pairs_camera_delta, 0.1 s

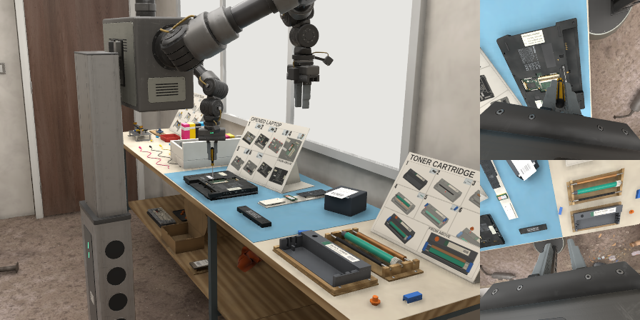R 194 -176 1616, 0 97 24, 48 21 -85, 30. L -115 -13 2156, 0 97 24, -100 1 -3, 14. Base. Camera 1457, 0 -97 -24

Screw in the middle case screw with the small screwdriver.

R: position x=+0 y=+0 z=+1 | L: position x=-1 y=-2 z=+0 rotation rx=+0.0 ry=-1.5 rz=-0.3 grip=-14 | base forward=+0 left=+0 turn_left=+0.0
